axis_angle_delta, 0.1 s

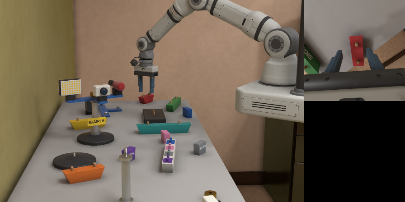R 729 -40 65, -1 1 -100, 100 -3 -1, 54. Base. Camera -553 1827 533, 54 -81 -22, -83 -56 0

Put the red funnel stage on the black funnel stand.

position: 0.4 -0.8 -2.2; rotation: -0.85 -0.53 0.00 0.5
